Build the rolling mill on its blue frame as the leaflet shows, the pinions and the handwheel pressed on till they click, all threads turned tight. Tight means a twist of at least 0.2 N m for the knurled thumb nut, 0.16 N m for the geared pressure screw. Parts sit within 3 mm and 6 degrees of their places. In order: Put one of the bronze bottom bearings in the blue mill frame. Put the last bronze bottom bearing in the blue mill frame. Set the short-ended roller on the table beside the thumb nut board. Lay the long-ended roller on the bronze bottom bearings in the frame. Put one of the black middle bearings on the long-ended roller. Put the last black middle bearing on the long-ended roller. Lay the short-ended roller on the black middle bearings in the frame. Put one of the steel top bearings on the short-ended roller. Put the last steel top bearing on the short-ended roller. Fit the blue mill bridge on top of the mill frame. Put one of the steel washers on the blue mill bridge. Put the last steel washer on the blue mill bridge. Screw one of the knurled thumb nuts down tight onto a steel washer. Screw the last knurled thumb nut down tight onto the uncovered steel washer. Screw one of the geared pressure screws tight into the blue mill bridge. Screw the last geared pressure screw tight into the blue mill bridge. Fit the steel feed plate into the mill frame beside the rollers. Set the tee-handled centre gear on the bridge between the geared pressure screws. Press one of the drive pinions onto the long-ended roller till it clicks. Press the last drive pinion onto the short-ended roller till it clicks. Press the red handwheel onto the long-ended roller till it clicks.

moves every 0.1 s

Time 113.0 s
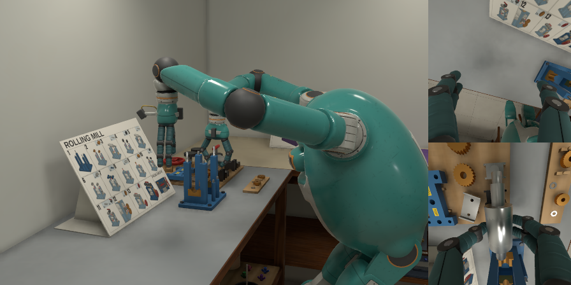C512 R503612704497600500595503468035t500473644i512526646m488526646e543545768 L469578595499600500507500600126t500575645i512426647m488426647e519538542

R536508479499499498500e497499497
R527520484499499498500e494505497
R517530490e491513497
R508528495e494514499
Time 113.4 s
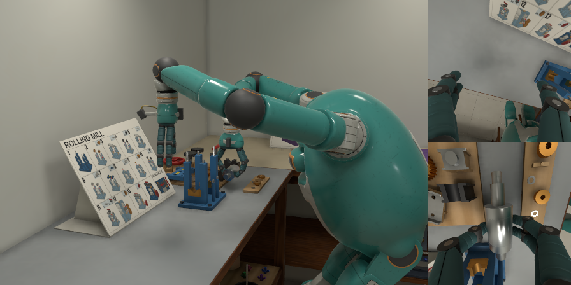C512 R516622697499600499595501469035t500473644i512526646m488526646e540549767 L469578595499600500507500600126t500575645i512426647m488426647e519538542

R502519499e496508498
R501508500
hold
hold
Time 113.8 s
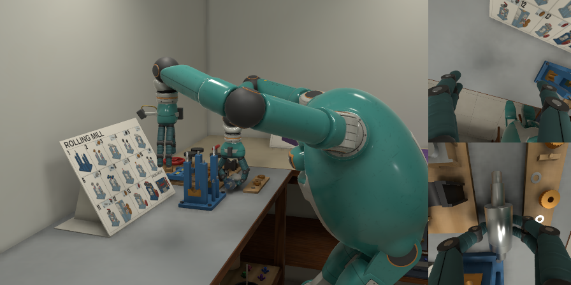C512 R516628697499600499595500469035t500473644i512526646m488526646e539551766 L469578595499600500507500600126t500575645i512426647m488426647e519538542

hold
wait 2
R500498500
R500500500
R500502500
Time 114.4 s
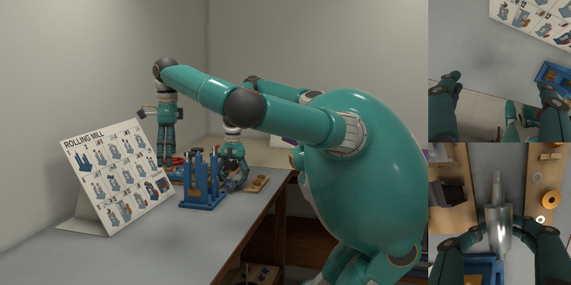C512 R516629697499600499595500469035t500473644i512526646m488526646e539551766 L469578595499600500507500600126t500575645i512426647m488426647e519538542

R500503500
R500503500
R501502500
R500497500
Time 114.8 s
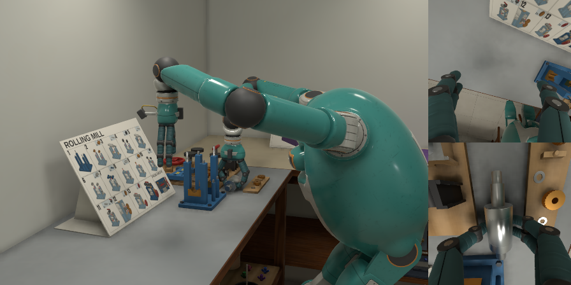C512 R516630697499600499595501469035t500473644i512526646m488526646e539552766 L469578595499600500507500600126t500575645i512426647m488426647e519538542

hold
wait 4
R500500499t500523492i500481494m500481494
Rt500507499i500494499m500494499
Rt500499500i500501500m500501500
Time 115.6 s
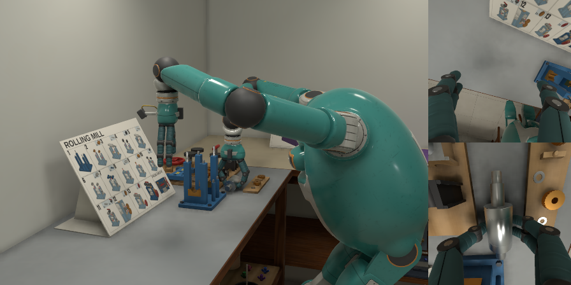C512 R516630697499600499595501469037t500472645i512526646m488526647e539552766 L470578595499600500507500600126t500575645i512426647m488426647e519538542

Rt500498500i500502500m500502500
Rt500497500i500503500m500503500
Rt500497500i500504500m500504500
Rt500497500
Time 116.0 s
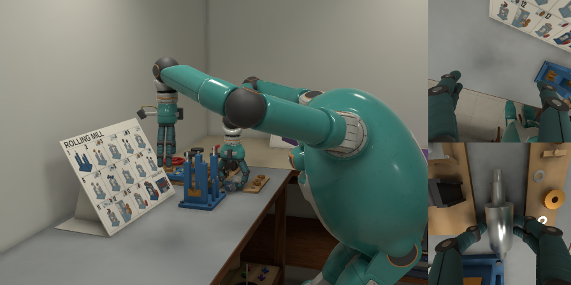C512 R516630697499600499595501469044t500469645i512530646m488530647e539552766 L469578595499600500507500600126t500575645i512426647m488426647e519538542

Rt500499500
hold
R500499501m500501500
R501490501t500499500i500501500
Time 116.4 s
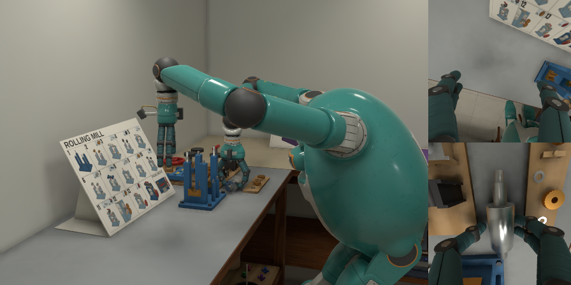C512 R516629697499600499595500469047t500468645i512532646m488532647e539552766 L469578595499600500507500600126t500575645i512426647m488426647e519538542

R500480500500498500500m500501500
R498473500500490501500t500498500
R496470502501480502500
R489472507502474502500
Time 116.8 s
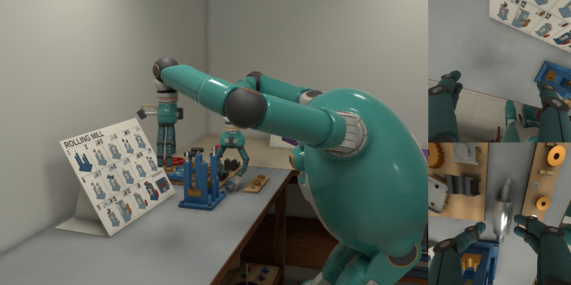C512 R515617698497600500599503489049t500467645i512532646m488532647e541547767 L469578595499600500507500600126t500575645i512426647m488426647e519538542

R483479510502472502500
R482488510502471502500
R484495509503469503500e503495501
R480500511504468503500
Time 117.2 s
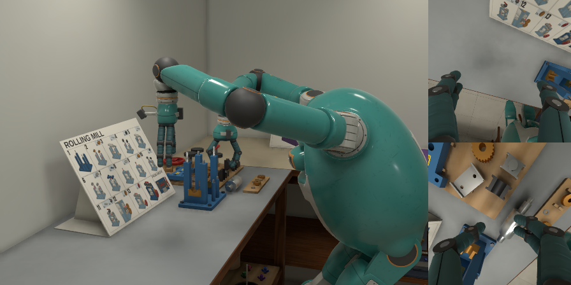C512 R507612702492600501594507534049t500467645i512532646m488532647e543545768 L469578595499600500507500600126t500575645i512426647m488426647e519538542

R474502514504468503500
R471503516504468502500
R470502516504468502500
R470503516505468503500
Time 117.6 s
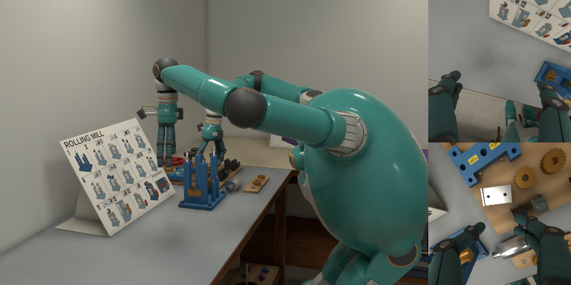C512 R494614709488599503567506574049t500467645i512532646m488532647e543546768 L469578595499600500507500600126t500575645i512426647m488426647e519538542

R470503516506468503500
R470502517506469502500
R470502517506469502500e495501497
R470502517506468502500e495500497
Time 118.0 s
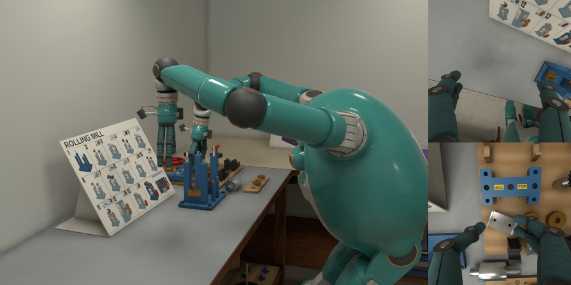C512 R480614717483598505525499597049t500467645i512532646m488532647e541548767 L469578595499600500507500600126t500575645i512426647m488426647e520538542

R470502516507468502500e495502496
R470503516508469501500e493503495
R470503517508469501500
R470503517508469501500
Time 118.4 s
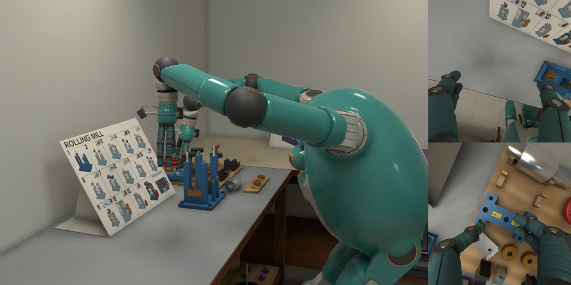C512 R466616724478597508478487597049t500467645i512532646m488532647e538549765 L469578595499600500507500600126t500575645i512426647m488426647e520537542

R470503517508469501500
R469502516509469501500
R470502516509469501500
R470503516509469501500
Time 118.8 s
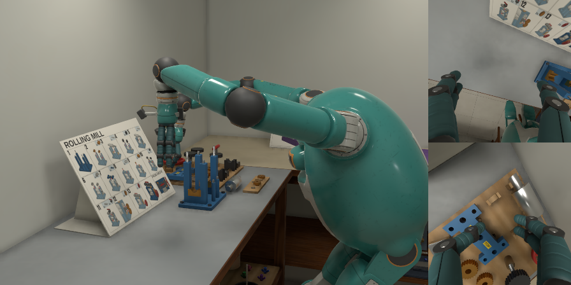C512 R453617731473596509437475574049t500467645i512532646m488532647e534552762 L469578595499600500507500600126t500575645i512426647m488426647e520538542

R470503517510470501500
R472502516510471501500
R475502514509474500500
R481501510507481500500
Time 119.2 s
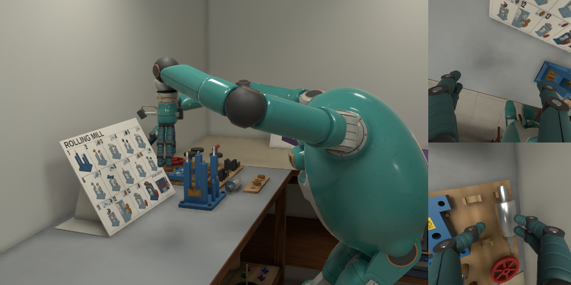C512 R441618738469594511414467539049t500466645i512532646m488532647e529555757 L469578595499600500507500600126t500575645i512426647m488426647e520538542

R487501506505488501500
R494500503503494501500
hold
hold
R500500500500500500500
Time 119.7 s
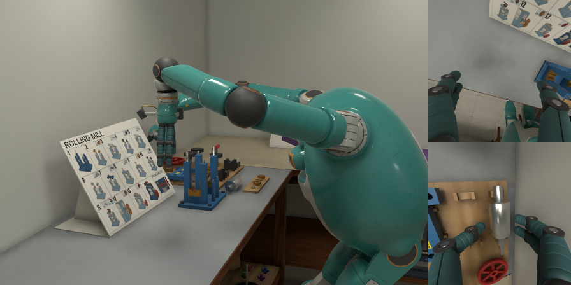C512 R438618739467594512412465531049t500466645i512532646m488532647e528555756 L469578595499600500507500600126t500575645i512426647m488426647e520538542

hold
R500501500
R498506501
R496512501
R495514502500499500500
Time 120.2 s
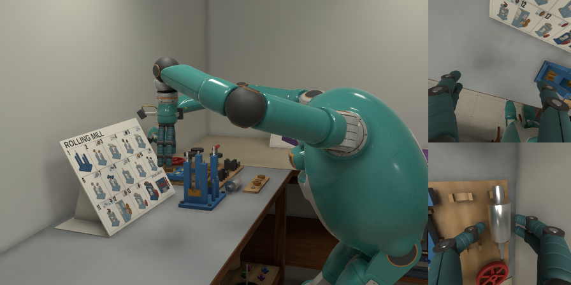C512 R437621739467594511411465531049t500466645i512532646m488532647e527557755 L469578595499600500507500600126t500575645i512426647m488426647e520538542

R496513502
R496511501
R497510501
R498506501
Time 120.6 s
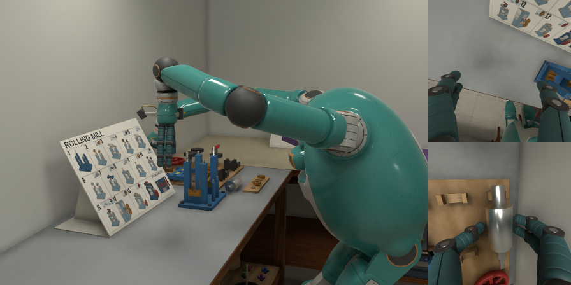C512 R436626740467594511411465530049t500467645i512532646m488532647e526560753 L469578595499600500507500600126t500575645i512426647m488426647e520538542

hold
hold
Rt500503501i500496500m500496500
Rt500511501i500489500m500489500
Rt500508499i500494499m500493499
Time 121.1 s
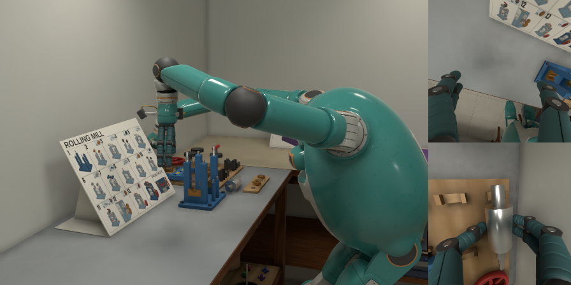C512 R436626740467594511411465530040t500471646i512528647m488528647e526560753 L469578595499600500507500600126t500575645i512426647m488426647e520538542

Rt500521494i500484496m500484496
Rt500530486i500476491m500476491
Rt500533484i500474490m500474490
Rt500534484i500472490m500472490
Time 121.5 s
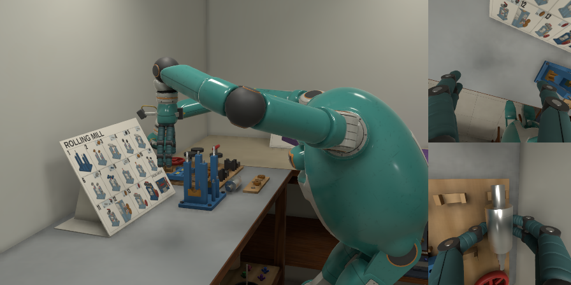C512 R436626740467594511411465530036t500474645i512527646m488526646e526560753 L469578595499600500507500600126t500575645i512426647m488426647e520538542

Rt500533485
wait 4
R500498500
hold
hold
R500490500
R500480499
R501467497499500500500
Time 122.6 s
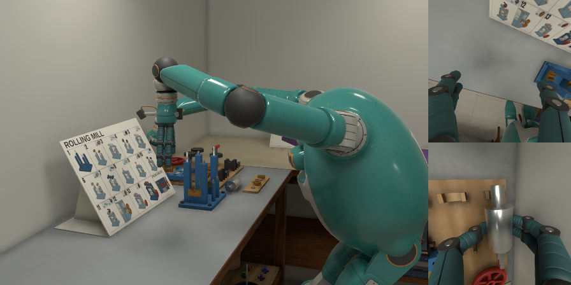C512 R435622740468594511411466530036t500473645i512526646m488526646e526559753 L469578595499600500507500600126t500575645i512426647m488426647e520538542

R504460494499500498500e502478499
R508455488499500497500
R512456482499500497500
R517462475499500497500
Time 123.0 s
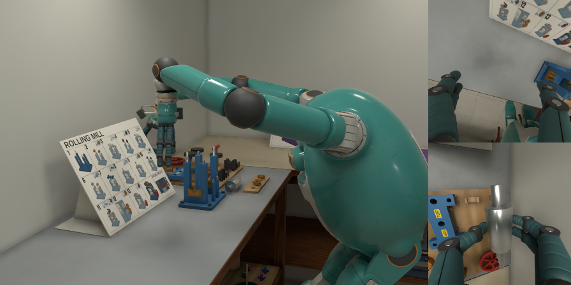C512 R440604734471595509410470531036t500473645i512526646m488526647e527550753 L469578595499600500507500600126t500575645i512426647m488426647e519538542

R521472469499500496500
R523479466498500496500
R525483464498500496500
R525485463499500496500
